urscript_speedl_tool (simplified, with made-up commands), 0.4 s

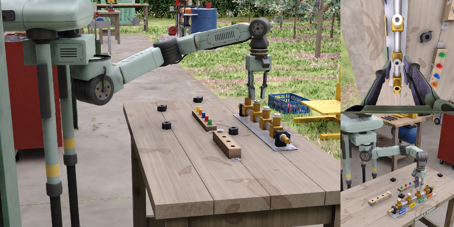R 323 389 1750, 0 100 0, -99 0 -17, 30. Base. Camera 518, 0 26 97, 100 1 0

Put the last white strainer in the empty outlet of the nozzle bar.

speedl(in_tool([0.113, 0.145, -0.020, 0.00, 0.00, 0.00]), a=5)
rq_move(190)
set_base([0.000, 0.000, 0.000])
